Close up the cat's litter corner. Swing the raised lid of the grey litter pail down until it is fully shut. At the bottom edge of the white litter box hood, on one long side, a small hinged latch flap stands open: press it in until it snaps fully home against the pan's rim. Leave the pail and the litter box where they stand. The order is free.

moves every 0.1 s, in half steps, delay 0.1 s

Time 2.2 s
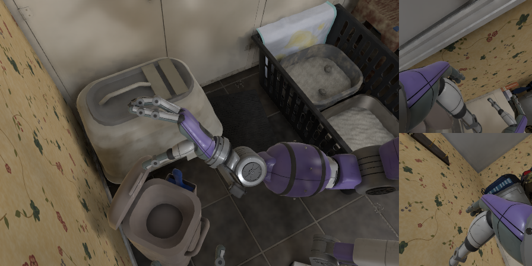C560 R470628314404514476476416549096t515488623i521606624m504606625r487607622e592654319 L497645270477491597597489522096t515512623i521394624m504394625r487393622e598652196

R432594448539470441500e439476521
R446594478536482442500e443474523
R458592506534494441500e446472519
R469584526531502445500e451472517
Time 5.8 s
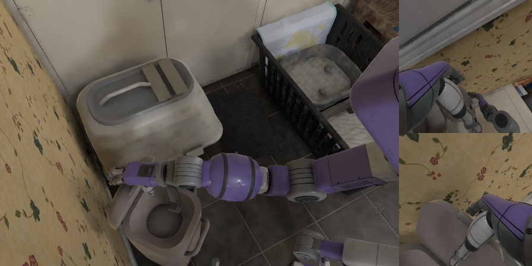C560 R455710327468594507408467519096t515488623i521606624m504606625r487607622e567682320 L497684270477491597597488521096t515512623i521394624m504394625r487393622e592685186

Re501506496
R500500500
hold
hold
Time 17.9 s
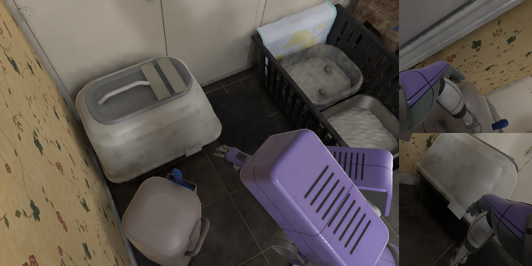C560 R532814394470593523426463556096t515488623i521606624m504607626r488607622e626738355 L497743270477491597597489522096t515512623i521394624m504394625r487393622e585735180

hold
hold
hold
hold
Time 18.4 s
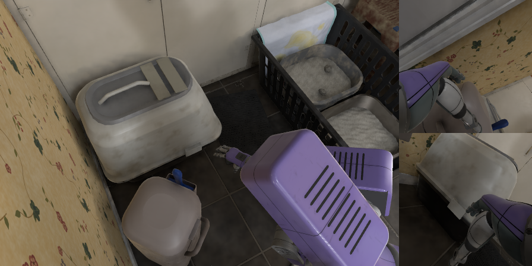C560 R532814394470593523426463556096t515488623i521606624m504607626r488607622e626738355 L497743270477491597597489522096t515512623i521394624m504394625r487393622e585735180

done
